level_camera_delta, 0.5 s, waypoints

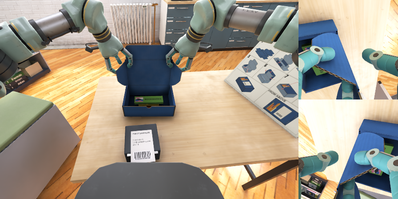R 119 313 534, -25 93 28, -45 15 -88, 28, tips 0 -24 144, 18 8 143, -18 12 143. L -123 313 534, 25 93 28, -45 -15 88, 46, tips 0 31 146, 28 -14 147, -26 -17 146. Base. Head 0 44. Camera 1282, 0 70 71, 100 0 0

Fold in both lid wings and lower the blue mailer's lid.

R494503492492531513498t500501500i497500500m503498500 L507503492493469487464t500486496i481509494m516511494 B500500500 E499500
